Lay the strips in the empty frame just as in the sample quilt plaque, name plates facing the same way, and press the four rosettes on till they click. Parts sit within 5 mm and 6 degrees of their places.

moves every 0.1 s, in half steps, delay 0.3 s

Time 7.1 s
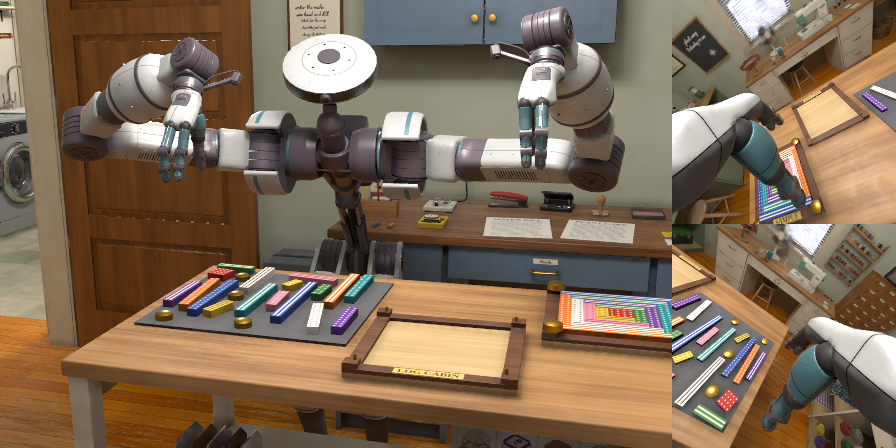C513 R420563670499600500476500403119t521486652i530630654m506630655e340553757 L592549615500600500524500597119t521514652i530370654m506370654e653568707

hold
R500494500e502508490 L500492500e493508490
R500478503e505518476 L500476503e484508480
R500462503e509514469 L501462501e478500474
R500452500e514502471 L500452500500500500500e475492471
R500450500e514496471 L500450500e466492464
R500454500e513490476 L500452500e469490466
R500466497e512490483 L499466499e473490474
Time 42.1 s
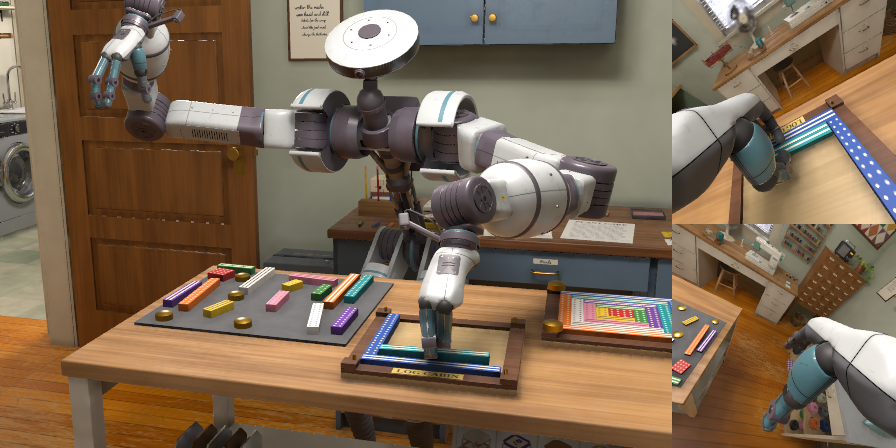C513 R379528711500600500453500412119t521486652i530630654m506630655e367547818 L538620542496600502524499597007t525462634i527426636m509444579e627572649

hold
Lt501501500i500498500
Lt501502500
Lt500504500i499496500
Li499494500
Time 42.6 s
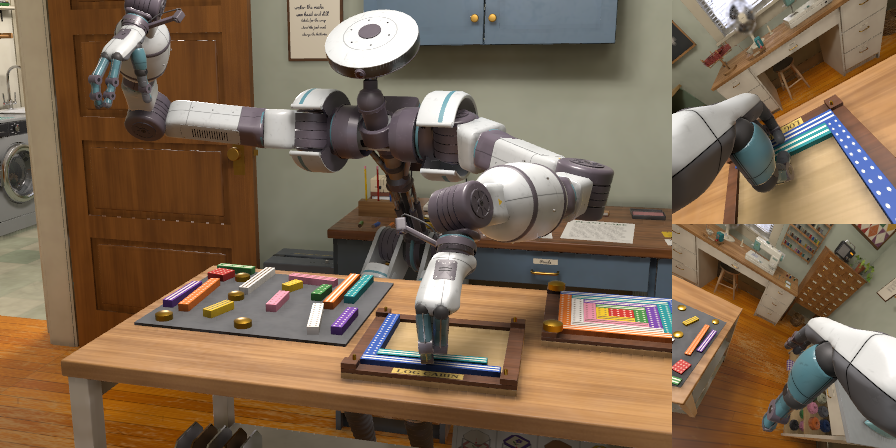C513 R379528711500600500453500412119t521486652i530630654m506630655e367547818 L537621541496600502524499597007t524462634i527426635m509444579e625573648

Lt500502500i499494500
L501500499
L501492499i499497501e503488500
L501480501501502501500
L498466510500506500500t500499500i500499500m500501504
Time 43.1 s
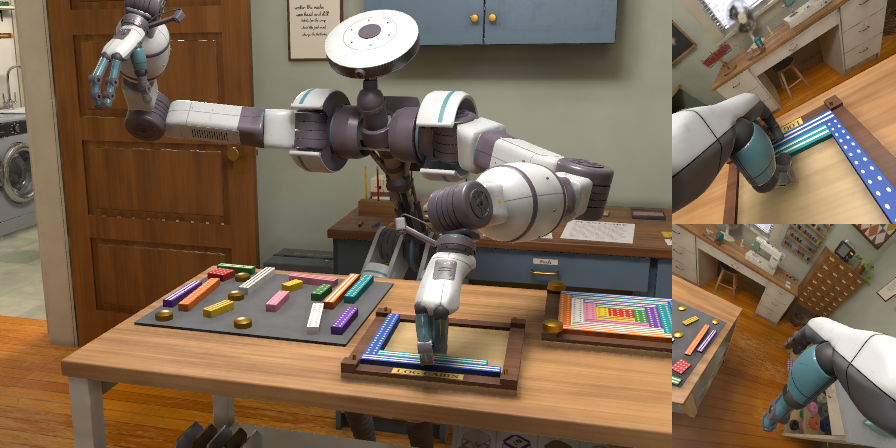C513 R379528711500600500453500412119t521486652i530630654m506630655e367547818 L537621541496600502524499597014t524466634i526419635m509444579e625573648

L495464524499510501500i500501500m500500507
L489464549497520500500i500502499m500500507
L485468569497530500500m500500508
L480476581496536501500t499499499m500500507
L480484587496538501500m500501506
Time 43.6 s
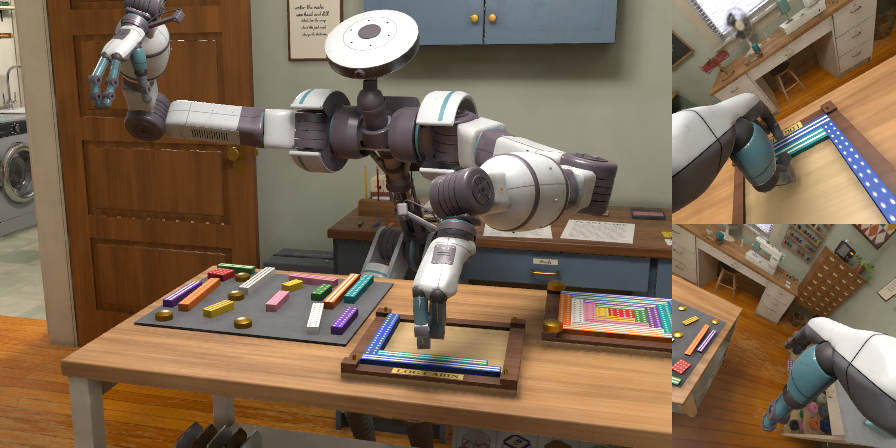C513 R379528711500600500453500412119t521486652i530630654m506630655e367547818 L536614545496600502530500595014t525465634i526418636m509445584e627570648

L482490589497538503500e546494526
L480490587497540503500
L479492588498540504500
L479498588498540504500
L480500587498540504500
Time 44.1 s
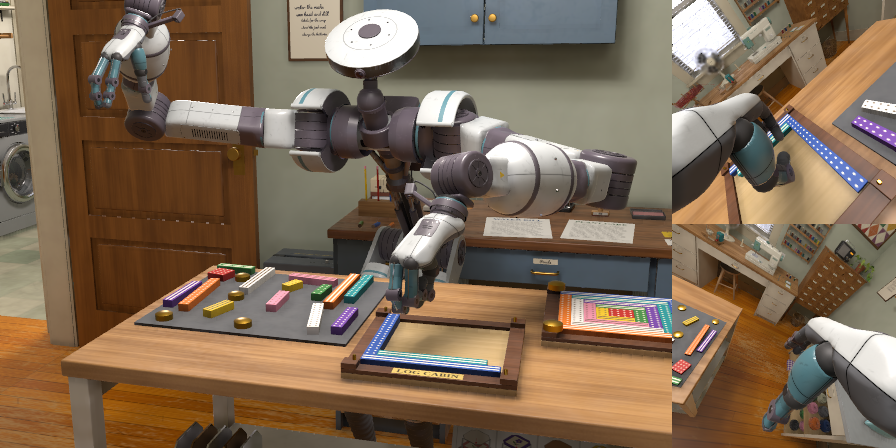C513 R379528711500600500453500412119t521486652i530630654m506630655e367547818 L531609566496600498559504581012t524464633i526419635m509446592e640569655

L480498587498540504500
L482500589498538504500
L482502589498538504500e525498518
L480504587500540506500e518496513
L480506587500540506500
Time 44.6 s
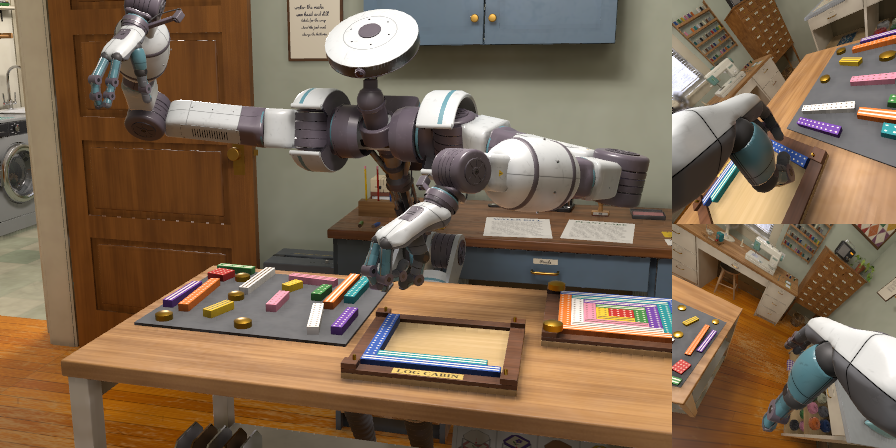C513 R379528711500600500453500412119t521486652i530630654m506630655e367547818 L525608590492600496584509554012t524464633i526419635m509446592e649569661

L480508587501540504500
L480510587501540504500
L479510586500540506500
L479512586500540506500
L479516586501540504500
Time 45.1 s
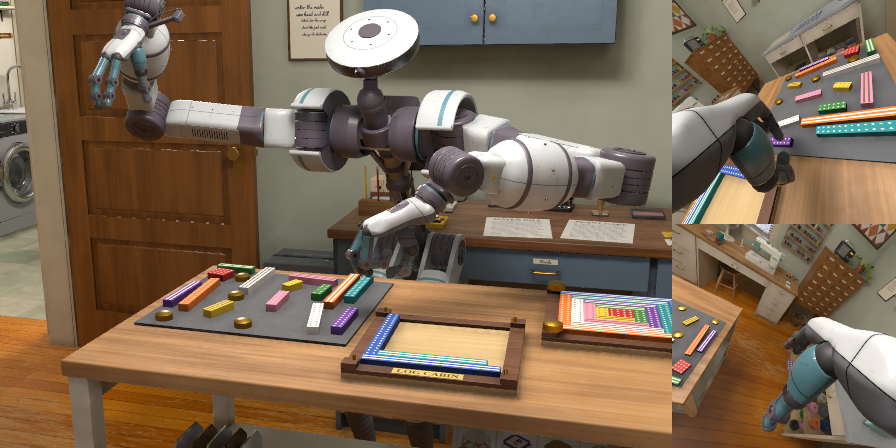C513 R379528711500600500453500412119t521486652i530630654m506630655e367547818 L519609613487599498597513521012t524464633i526419635m509446592e654569664

L479522586501538504500e493508496
L481528576503534506500
L485532560501528504500
L490534539503518503500
L495528518503508500500
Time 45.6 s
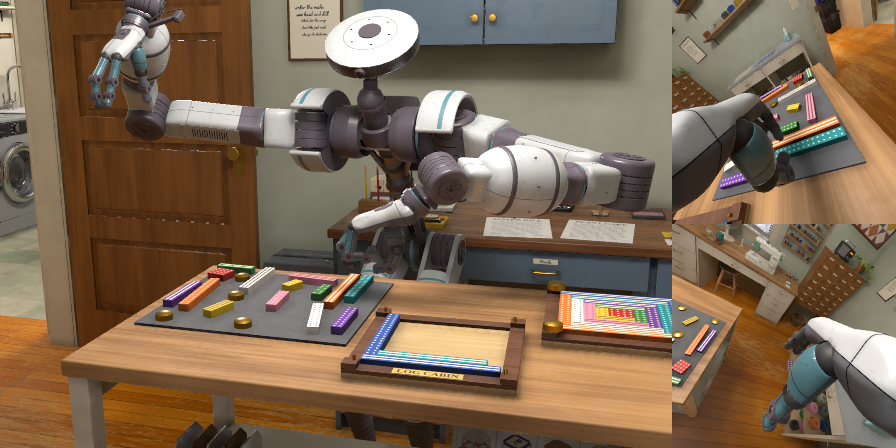C513 R379528711500600500453500412119t521486652i530630654m506630655e367547818 L514613636483598502597517486012t524464633i526419635m509446592e654572665

L498516504
L500506500500502500500
hold
hold
L499508499
